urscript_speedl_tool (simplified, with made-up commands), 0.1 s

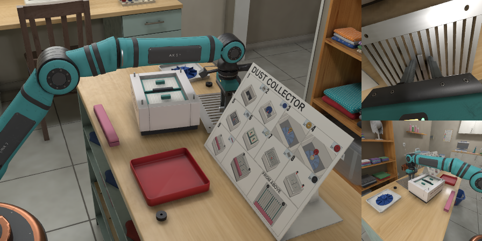R 164 756 1282, 0 100 0, -21 0 98, 34. Camera 775, 0 54 84, 100 -1 0

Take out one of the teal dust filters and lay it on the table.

speedl(in_tool([0.066, 0.025, -0.189, 0.00, 0.00, 0.00]), a=5)
rq_move(177)
